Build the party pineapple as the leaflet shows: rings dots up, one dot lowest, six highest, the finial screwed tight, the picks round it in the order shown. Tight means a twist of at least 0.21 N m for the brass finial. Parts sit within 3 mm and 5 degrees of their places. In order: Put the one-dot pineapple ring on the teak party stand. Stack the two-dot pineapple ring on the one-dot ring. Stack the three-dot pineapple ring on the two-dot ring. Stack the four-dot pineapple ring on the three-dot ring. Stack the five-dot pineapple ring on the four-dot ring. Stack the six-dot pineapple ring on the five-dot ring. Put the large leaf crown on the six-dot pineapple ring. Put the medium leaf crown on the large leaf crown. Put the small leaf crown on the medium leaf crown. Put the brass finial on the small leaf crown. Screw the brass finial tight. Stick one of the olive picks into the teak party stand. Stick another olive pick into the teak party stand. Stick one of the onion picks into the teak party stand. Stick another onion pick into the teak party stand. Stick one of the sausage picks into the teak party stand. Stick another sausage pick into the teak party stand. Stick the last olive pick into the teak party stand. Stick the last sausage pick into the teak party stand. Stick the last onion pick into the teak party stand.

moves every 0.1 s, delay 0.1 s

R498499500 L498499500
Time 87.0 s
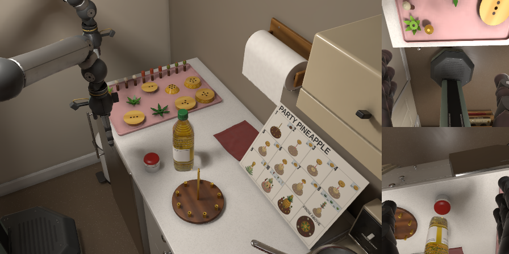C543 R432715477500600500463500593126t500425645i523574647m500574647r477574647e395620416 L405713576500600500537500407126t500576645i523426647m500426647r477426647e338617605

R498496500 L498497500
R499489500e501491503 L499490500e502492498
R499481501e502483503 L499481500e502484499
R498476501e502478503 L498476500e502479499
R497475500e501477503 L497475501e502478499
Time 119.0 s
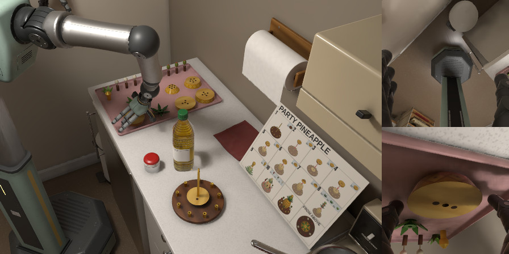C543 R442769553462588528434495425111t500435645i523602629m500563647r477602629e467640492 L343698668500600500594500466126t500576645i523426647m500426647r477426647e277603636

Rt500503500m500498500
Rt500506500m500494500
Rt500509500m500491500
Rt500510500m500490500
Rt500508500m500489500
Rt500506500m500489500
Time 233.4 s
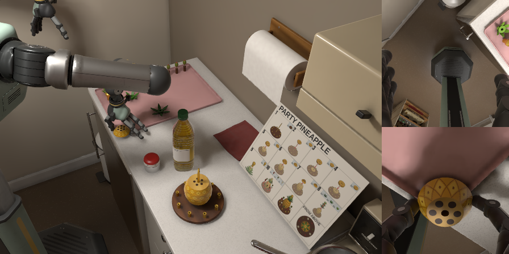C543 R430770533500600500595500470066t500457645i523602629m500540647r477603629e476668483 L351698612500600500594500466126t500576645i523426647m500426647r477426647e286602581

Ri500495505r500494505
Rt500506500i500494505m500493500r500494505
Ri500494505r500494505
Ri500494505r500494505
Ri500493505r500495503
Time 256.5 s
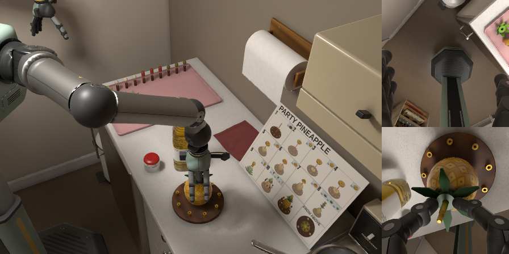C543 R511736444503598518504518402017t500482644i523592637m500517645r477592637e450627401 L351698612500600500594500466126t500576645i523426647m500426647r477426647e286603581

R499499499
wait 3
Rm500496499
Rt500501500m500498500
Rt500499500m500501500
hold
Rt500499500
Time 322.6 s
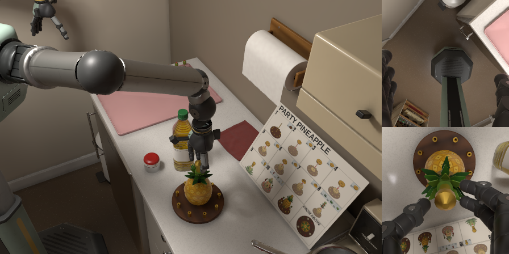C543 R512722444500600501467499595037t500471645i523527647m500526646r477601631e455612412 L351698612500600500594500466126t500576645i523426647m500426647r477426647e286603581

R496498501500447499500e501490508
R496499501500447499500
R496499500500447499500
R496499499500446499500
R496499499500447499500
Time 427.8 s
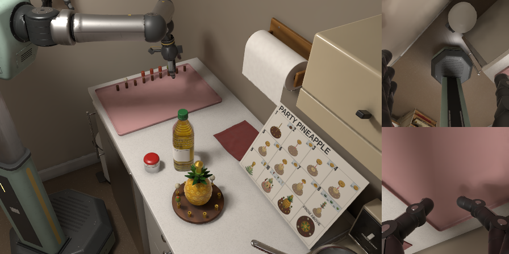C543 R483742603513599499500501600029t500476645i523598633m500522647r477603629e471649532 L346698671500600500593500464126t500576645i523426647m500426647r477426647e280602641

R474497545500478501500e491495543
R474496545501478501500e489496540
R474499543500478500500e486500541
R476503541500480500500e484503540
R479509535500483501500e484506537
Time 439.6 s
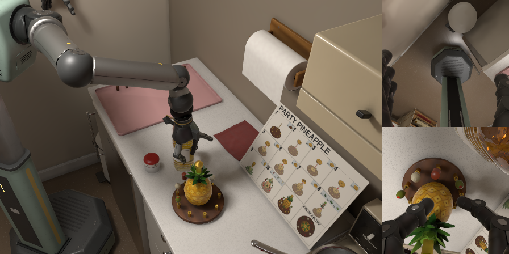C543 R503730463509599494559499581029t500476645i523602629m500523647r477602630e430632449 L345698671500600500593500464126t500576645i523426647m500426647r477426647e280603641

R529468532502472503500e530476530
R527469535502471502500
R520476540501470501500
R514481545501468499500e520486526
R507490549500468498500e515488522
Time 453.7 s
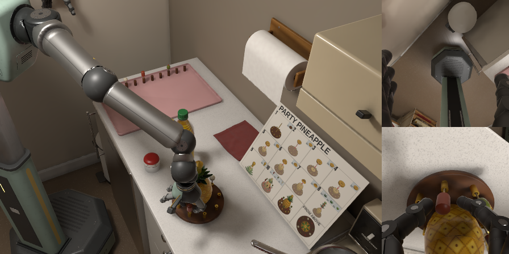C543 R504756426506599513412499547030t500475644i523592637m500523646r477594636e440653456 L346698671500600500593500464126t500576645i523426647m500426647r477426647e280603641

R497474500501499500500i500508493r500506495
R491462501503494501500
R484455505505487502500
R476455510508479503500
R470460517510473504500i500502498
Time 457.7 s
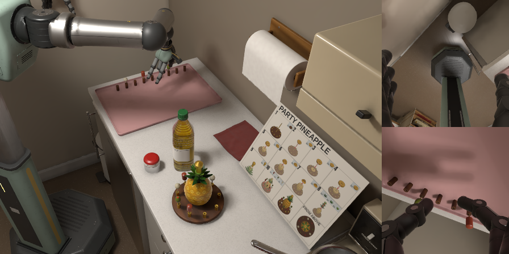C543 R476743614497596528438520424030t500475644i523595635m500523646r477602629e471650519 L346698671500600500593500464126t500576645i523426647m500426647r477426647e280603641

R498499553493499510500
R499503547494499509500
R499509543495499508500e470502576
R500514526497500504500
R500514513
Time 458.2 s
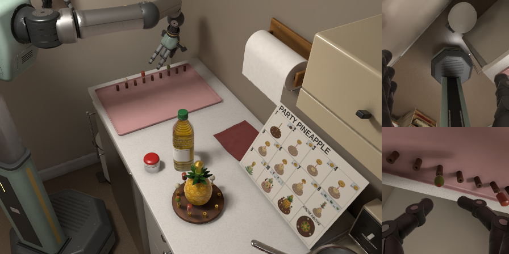C543 R476746640480597516438500421030t500475644i523595635m500523646r477602629e463651560 L346699671500600500593500464126t500576645i523426647m500426647r477426647e279603641

R500512500
R500504497
hold
R498499499500500500500
R498499500
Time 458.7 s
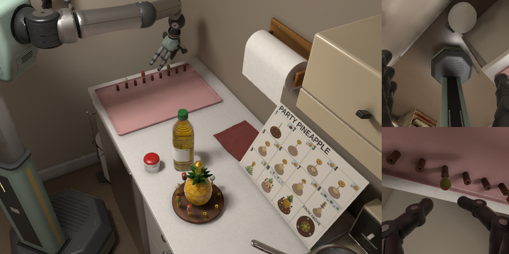C543 R476750642480597517438500422030t500475644i523595635m500523646r477602629e459654566 L346698670500600500593500464126t500576645i523426647m500426647r477426647e279603640

hold
hold
hold
hold
R498498497
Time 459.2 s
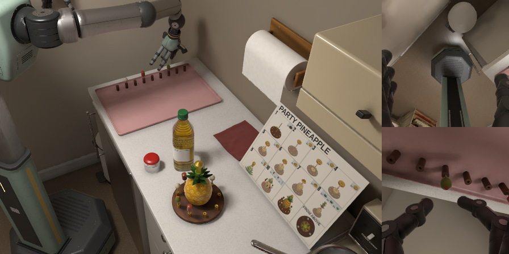C543 R476751642480597516438500422030t500475644i523595635m500523646r477602629e459654566 L346698671500600500593500464126t500576645i523426647m500426647r477426647e279603641

hold
hold
hold
R498506499
R498513499
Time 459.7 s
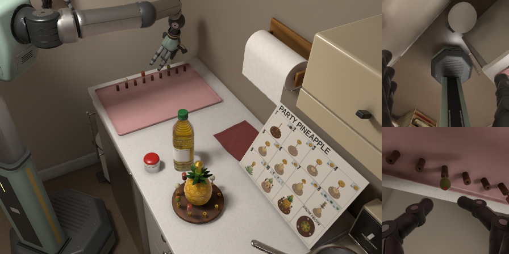C543 R476751642480597516438500422030t500475644i523595635m500523646r477602629e459654566 L346698671500600500593500464126t500576645i523426647m500426647r477426647e279603641

R498518499
R498520500
R498518499
R498512499
R499505498
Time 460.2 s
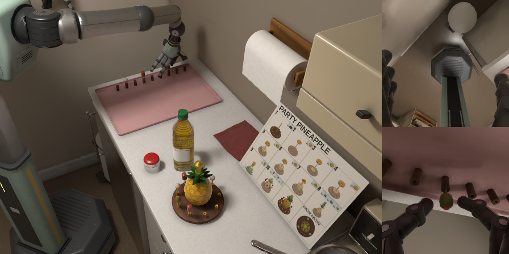C543 R476761642480597516438500422030t500475644i523595635m500523646r477602629e457659569 L346698671500600500593500464126t500576645i523426647m500426647r477426647e280603641

hold
hold
hold
hold
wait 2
R497498500
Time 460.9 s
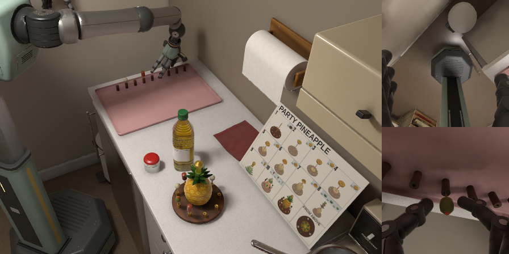C543 R476762642480597516438500422030t500475644i523595635m500523646r477602629e456660569 L346698671500600500593500464126t500576645i523426647m500426647r477426647e279603641

hold
hold
hold
Rt500502500i500507494m500497500
Rt500504500m500496500
hold
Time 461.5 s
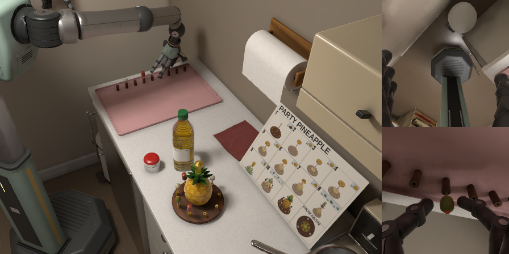C543 R476762642480597516438500422029t500476644i523597634m500522646r477602629e456660569 L346698671500600500593500464126t500576645i523426647m500426647r477426647e279603641

Rt500504500m500496500
Rt500504500m500496500
Rm500496500
Rt500504500m500496500
Rm500496500
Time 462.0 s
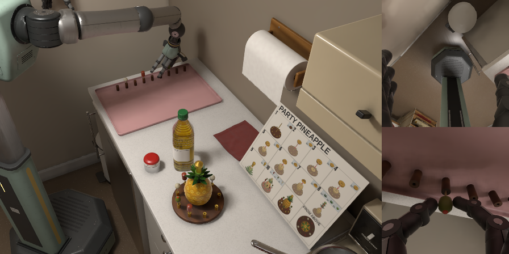C543 R476762642480597516438500422018t500481644i523600631m500517646r477602629e456660569 L346698671500600500593500464126t500576645i523426647m500426647r477426647e279603641

Rt500504500m500501500
Rt500501500m500497499
Rt500503499i500500499m500492497r500497502
Rt500506498i500497503m500486495r500494505
R498495498t500507497i500494505r500494505
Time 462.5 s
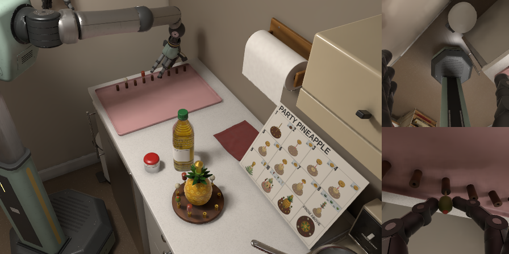C543 R476762642480597516438500422014t500483645i523599633m500515646r477600631e456660569 L346698671500600500593500464126t500576645i523426647m500426647r477426647e279603641

R498487498t500508497i500494505m500487495r500494505
R498478499i500494504r500494505
R498473499i500495503r500493505
R497471498i500496503r500493504
R498470498i500494504
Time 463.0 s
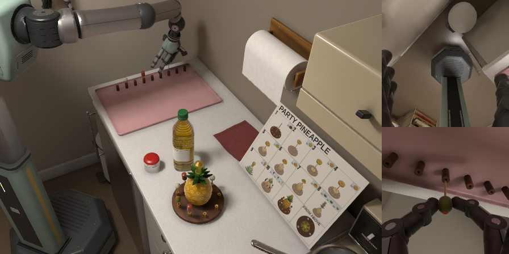C543 R476753642480597517438500422013t500484644i523590639m500514646r477591639e458656567 L346698671500600500593500464126t500576645i523426647m500426647r477426647e279603640

R498472499r500495503
R498478499i500499501r500493504
R497487498i500500499r500493504
hold
R498498499
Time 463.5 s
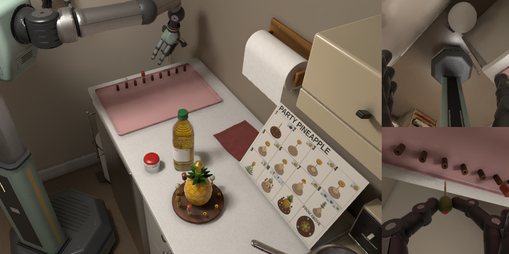C543 R476742642480597516438500422013t500484644i523586642m500514646r477581644e461649564 L346698671500600500593500464126t500576645i523426647m500426647r477426647e279603641

Ri500495503r500498501
Ri500493504
B498497500
Ri500497501 B490489500
B480478500
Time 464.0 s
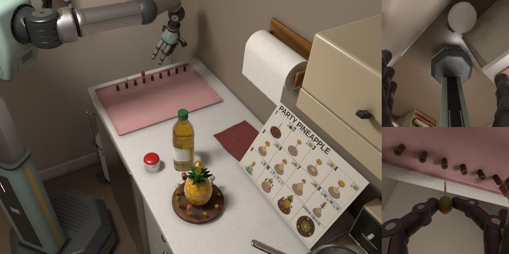C543 R476742642480597516438500422013t500484644i523580645m500514646r477579645e461649564 L346699670500600499593500464126t500576645i523426647m500426647r477426647e280603640

R501498494 B471467500
Ri500499500 B465460500
B463458499
B464459499
B467462500
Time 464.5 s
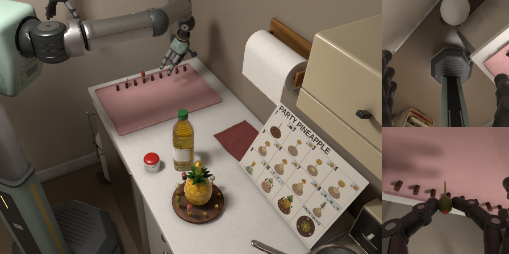C543 R489741617480596517437501422013t500484644i523578645m500514646r477579645e472649542 L359697646500600500593500463126t500576645i523426647m500426647r477426647e290603620

B475472501
B485484500
hold
hold
hold
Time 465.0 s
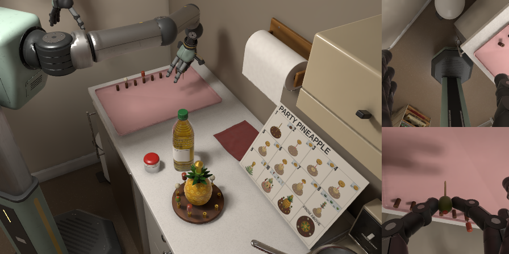C543 R495742605480597517438500422013t500484644i523578645m500514646r477579645e479649528 L365698634500600500593500463126t500576645i523426647m500426647r477426647e298603604

hold
hold
hold
hold
hold
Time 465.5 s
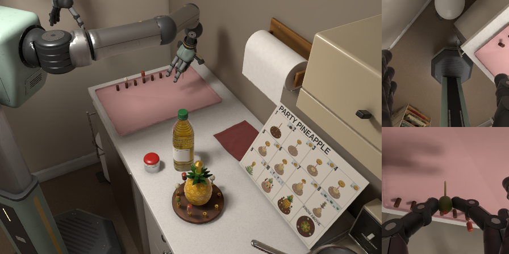C543 R495742605480597517438500422013t500484644i523578645m500514646r477579645e479649528 L365698634500600500593500463126t500576645i523426647m500426647r477426647e298603604

hold
hold
R503497487501500499500
R508495472501499498500
R513494459502499498500
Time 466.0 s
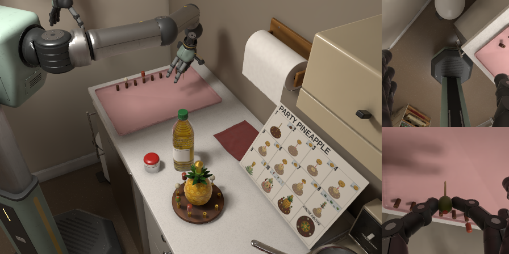C543 R496741603481597517438501422013t500484644i523578645m500514646r477579645e481649525 L364699635500600499593500463126t500576645i523426647m500426647r477426647e298603604

R515493452503498498500
R517494449503498496500
R517495448503497495500
R517496449503497493500
R518497449504496492500
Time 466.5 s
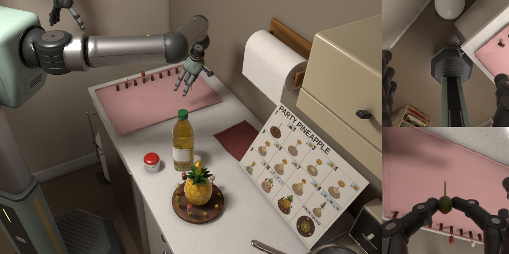C543 R506739576487597521442510419013t500484644i523578645m500514646r477579645e489647497 L365698634500600500593500463126t500576645i523426647m500426647r477426647e298603604

R518499449503496492500
R519501448502496492500
R520501448501497493500
R520501450499497494500
R521501450498497495500
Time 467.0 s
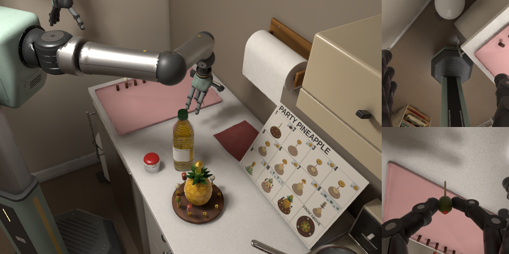C543 R517739549499597525449521416013t500484644i523578645m500514646r477579645e488647468 L365698634500600500593500463126t500576645i523426647m500426647r477426647e298603605

R521501450497497496500
R520500450496498496500
R520500450496498496500
R521501450497498497500e492501481
R521500450497498497500e493503483
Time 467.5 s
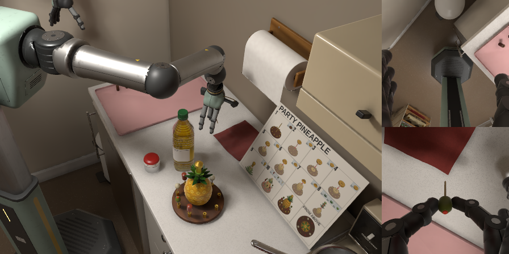C543 R530740522506598519455520413013t500484644i523578645m500514646r477579645e483647452 L365698635500600500593500463126t500576645i523426647m500426647r477426647e298603605

R519500451496498497500e492502485
R518500449496498498500
R516501448496498499500
R514501448496498499500t500508497m500489496
R511501447497498500500
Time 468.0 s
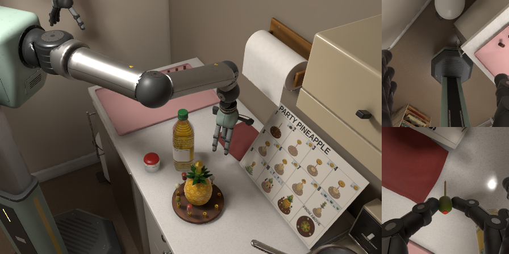C543 R541741494508599513460515410013t500484644i523578645m500514646r477579645e478647443 L365698635500600500593500463126t500576645i523426647m500426647r477426647e298603605

R507500445497499501500e495499489
R502500445497499503500e495500492
R497501445498499505500e495500495
R490501447499499507500
R483501448500499509500
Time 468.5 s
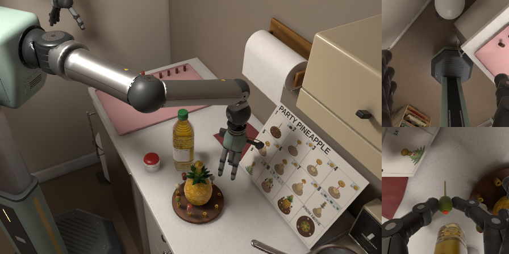C543 R543742465502600509461509408013t500484644i523578645m500514646r477579645e475646437 L365698635500600500593500463126t500576645i523426647m500426647r477426647e298603605

R477501450500499511500e501487504
R475501452501500512500e505487509
R475504455501500512500e509491513
R477507459500500511500
R485513474500500507500
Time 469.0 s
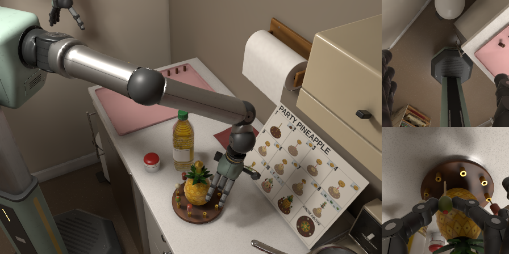C543 R530744438481598510461502408013t500484644i523578645m500514646r477579645e475641438 L364698635500600500593500463126t500576645i523426647m500426647r477426647e298603605

R493517489500500503500 L499499499
R496511497
hold
hold
hold
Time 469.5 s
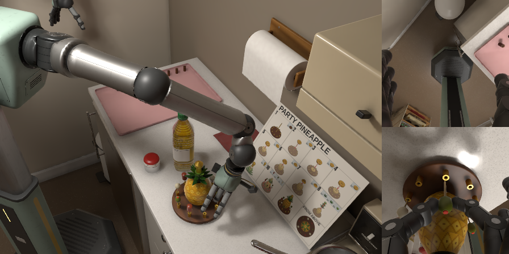C543 R528749434476597510461500408013t500484644i523578645m500514646r477579645e478643441 L365698635500600500593500463126t500576645i523426647m500426647r477426647e298603605

R498500500
R499501500501500501500
R498502499
R498501499501500501500
R498501499501500501500
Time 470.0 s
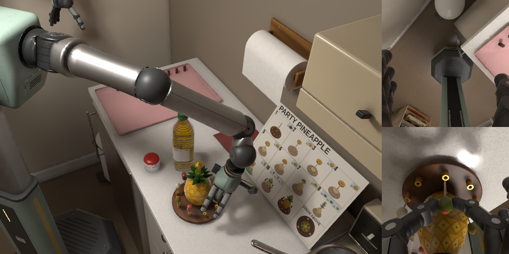C543 R527750433475596511461500408013t500484644i523578645m500514646r477579645e478644442 L365698635500600500593500463126t500576645i523426647m500426647r477426647e299603605

R497501499501500501500
R497501499
R498501499
hold
hold
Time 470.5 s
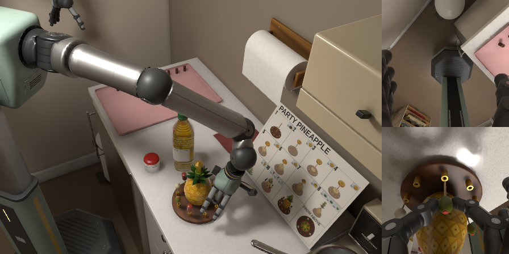C543 R527751433474596512461500408013t500484644i523578645m500514646r477579645e479645444 L365698635500600500593500463126t500576645i523426647m500426647r477426647e298603605

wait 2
R499500500
R499501500
R498502500
R498503499
R498504500
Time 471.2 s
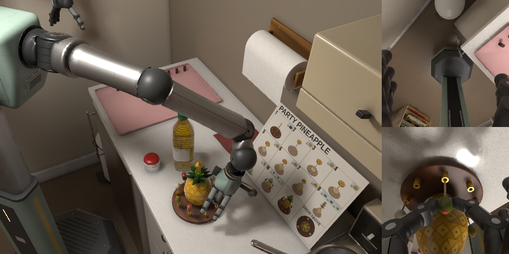C543 R527752433474596512461500408013t500484644i523578645m500514646r477579645e479646444 L365698635500600500593500463126t500576645i523426647m500426647r477426647e298603605

R498506500
R498508500
R499508499
R499507500
hold
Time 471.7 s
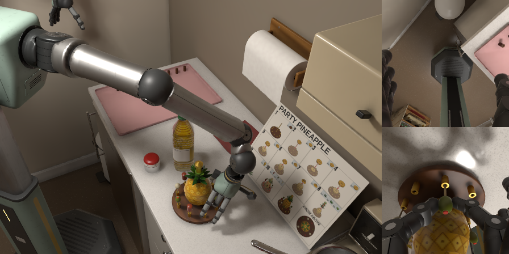C543 R527756433474596512461500408013t500484644i523578645m500514646r477579645e480647445 L365698635500600500593500463126t500576645i523426647m500426647r477426647e298603605

R498500499
hold
hold
Rt500506498m500491497
Rt500502499m500497499
Rt500499500m500501500
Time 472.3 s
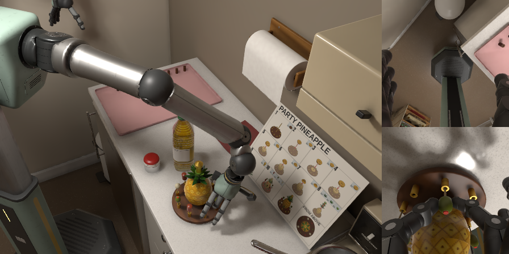C543 R527758433474596512461500408013t500484644i523578645m500515646r477579645e480648445 L365698635500600500593500463126t500576645i523426647m500426647r477426647e298603605

hold
Rt500499500
Rt500499500m500501500
Rt500497500m500503500
Rt500493500i500508496m500506500r500508496
Rt500494500i500514493r500514492
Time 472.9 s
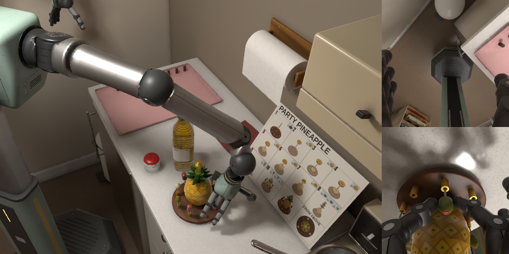C543 R527758433474596512461500408019t500481644i523578645m500518646r477579645e480648445 L365698635500600500593500463126t500576645i523426647m500426647r477426647e299603605

Ri500514492r500514492
R498497500i500513491r500511493
R498487500t500499501i500512491r500507494
R498474499r500505496
R497461495i500506496r500507494
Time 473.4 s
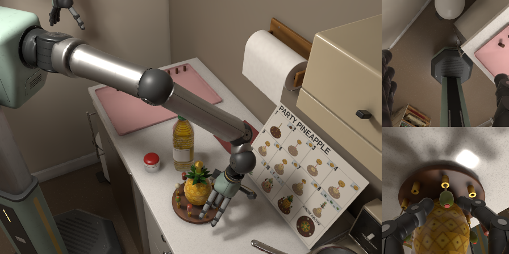C543 R527754433474596512461500408029t500476645i523599632m500522647r477596635e479647445 L365698635500600500593500463126t500576645i523426647m500426647r477426647e298603605

R494452490500499499500
R490450484499498499500i500501499e489468487
R487450480499498499500r500502498e487460489
R484451482500498499500i500502498e485458491
R481453488500498499500e479456490
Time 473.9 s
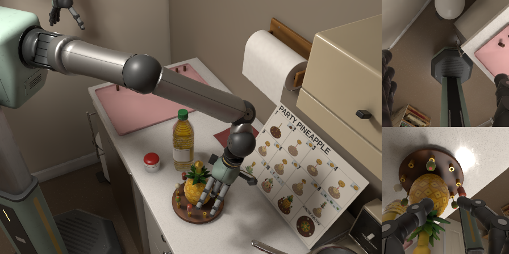C543 R524729426475596509463500407029t500475645i523601631m500522647r477601631e473631437 L365698634500600500593500463126t500576645i523426647m500426647r477426647e298603605

R474460505500498499500r500503497e472458486
R467469522500498499500
R464478532501498499500
R464487537501499499500
R466493541
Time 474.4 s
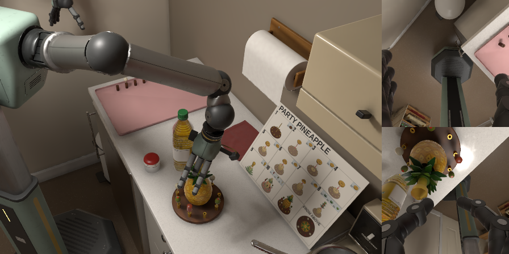C543 R508712435478597508467500406029t500475645i523601631m500522647r477601631e456610427 L364698635500600500593500463126t500576645i523426647m500426647r477426647e299603605

R468496542501500500500
R468498544501499500500e485504487
R468499545502499499500
R469501544
R469502544
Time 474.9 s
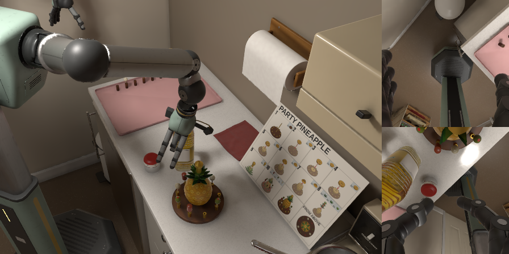C543 R492711458480597509468502405029t500475645i523601631m500522647r477601631e445610419 L365698635500600500593500463126t500576645i523426647m500426647r477426647e299603605

R469503546501499500500
R471504547502499499500
R474505545502499498500e514515503
R475506547502498498500e521518507
R477507547502498498500
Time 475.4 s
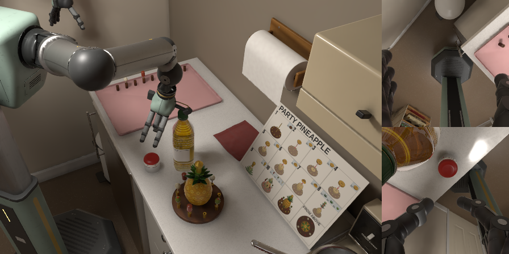C543 R478713481481598511469504405029t500475645i523601631m500522647r477601631e448615418 L365698635500600500593500463126t500576645i523426647m500426647r477426647e299603605

R479508543502498499500
R486505527
R494501509
hold
hold
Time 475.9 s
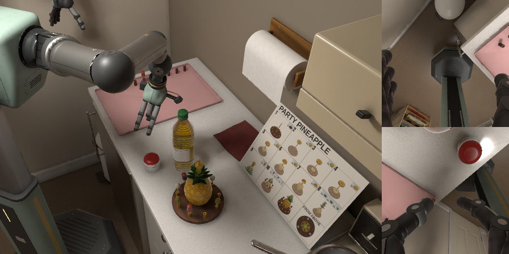C543 R470717499483598512471507404029t500475645i523601631m500522647r477601631e458620424 L365698635500600500593500463126t500576645i523426647m500426647r477426647e299603605

hold
R499499500500500499500
R495502512500499499500
R488507531501497498500
R485512545502496497500
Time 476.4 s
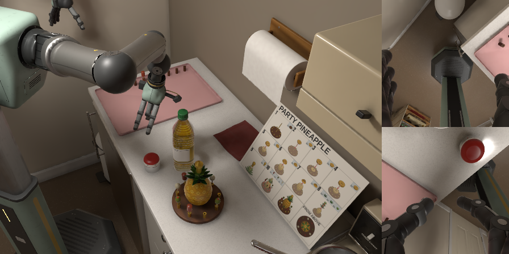C543 R468717502483598512473507404029t500475645i523601631m500522647r477601631e460621425 L364698634500600500593500463126t500576645i523426647m500426647r477426647e299603605

R486514550503496496500
R488515549503495496500
R489516549503494496500
R492517548503494495500
R494519549503494495500
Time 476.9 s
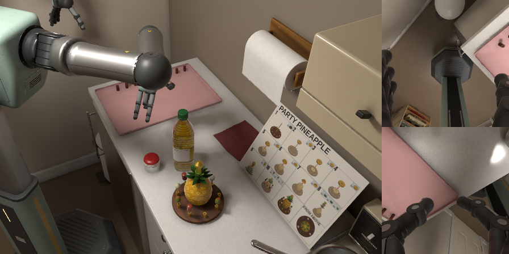C543 R462726529488598516483513402029t500475645i523601631m500522647r477601631e479634445 L365698635500600500593500463126t500576645i523426647m500426647r477426647e299603605

R497520548504494495500
R500521547504493494500
R501522547504492494500
R502522547504492494500e505529546
R502521547503492495500
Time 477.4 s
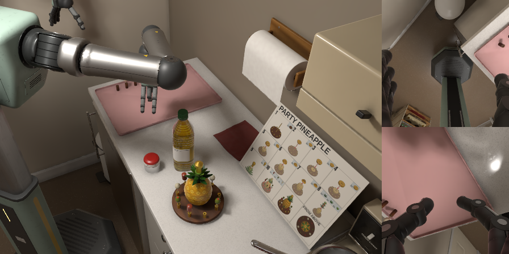C543 R462739556495598521497521402029t500475645i523601631m500522647r477601631e488653470 L365698635500600500593500463126t500576645i523426647m500426647r477426647e299603604

R502520548503492495500
R500519548502492495500
R498516550501491495500
R495512551500491496500
R492509551499492498500e487510554
